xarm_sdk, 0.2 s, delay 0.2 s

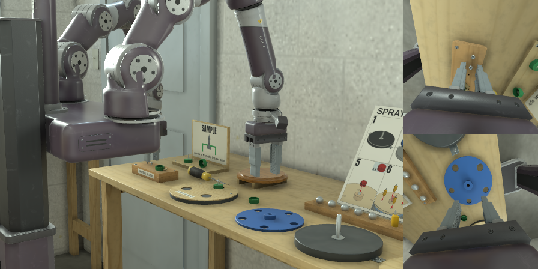R 403 -237 128, 0 0 -100, -99 14 0, 48. L 424 345 57, -1 0 -100, 100 1 -1, 24. Base. Camera -526 -1237 447, 58 80 -17, 81 -59 1
right.set_servo_cartesian([403.1, -236.5, 128.0, -179.9, -0.1, -98.2])
right.set_gripper_position(438)
left.set_servo_cartesian([423.6, 345.5, 57.1, -179.4, 0.1, 90.5])
left.set_gripper_position(218)
base.move(0.0, 0.0, 0.0)

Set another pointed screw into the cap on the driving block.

right.set_servo_cartesian([403.1, -236.7, 128.0, -179.9, -0.1, -98.2])
left.set_servo_cartesian([424.1, 346.0, 47.4, -179.4, 0.1, 90.5])
